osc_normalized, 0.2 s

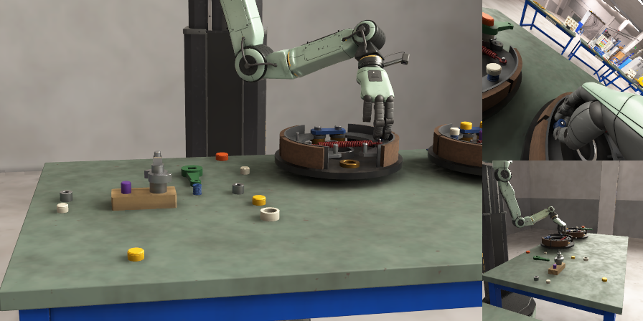R 375 434 919, 0 0 -100, 100 5 0, 11, tips 20 40 148, 31 70 150, 8 70 149, -13 51 68. Base. Camera 2291 193 1349, -96 -6 -26, -6 100 0

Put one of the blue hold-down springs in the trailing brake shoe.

[-0.001, -0.001, -0.024, 0.000, 0.000, 0.000, 1.00, 0.000, 0.000, 0.000, 0.000, 0.000, 0.000, 0.000, 0.000, 0.000, 0.000, 0.000, 0.000, 0.000, 0.000, 0.000]
